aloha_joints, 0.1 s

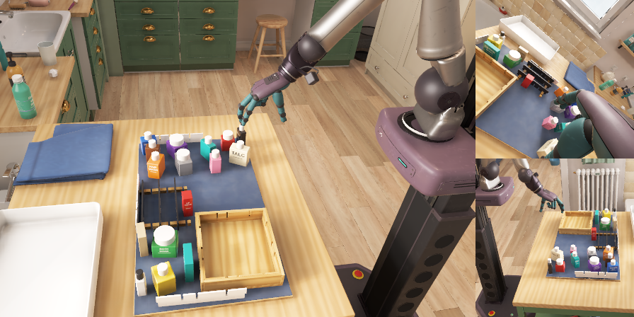R joints 13 23 -24 125 -90 -28 67, 441 -166 261, 0 0 -100, 100 0 0, 96, tips 15 -12 123, 24 105 124, 6 106 125, -10 40 66, -22 39 60. Torso joints 868. Base. Camera 707 745 872, -17 -76 -63, -98 17 6
[0.225, 0.402, -0.418, 2.177, -1.578, -0.487, 1.161, 1.00, 0.015, -0.012, 0.123, 0.024, 0.105, 0.124, 0.006, 0.106, 0.125, -0.010, 0.040, 0.066, -0.022, 0.039, 0.060, 0.868, 0.000, 0.000, 0.000]

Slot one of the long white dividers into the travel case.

[0.234, 0.422, -0.408, 2.180, -1.530, -0.489, 1.113, 1.00, 0.015, -0.012, 0.123, 0.024, 0.105, 0.124, 0.005, 0.106, 0.125, -0.010, 0.041, 0.067, -0.021, 0.039, 0.060, 0.845, 0.000, 0.000, 0.000]
